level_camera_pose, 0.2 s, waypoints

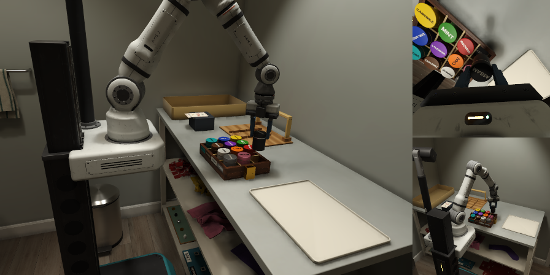R 215 347 961, 0 100 -1, 92 0 -39, 48. Base. Camera 497, 1 36 93, 100 -4 0
R554587490500600499592500461048 B500500500

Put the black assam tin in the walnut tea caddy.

R554588490500600500592500461042
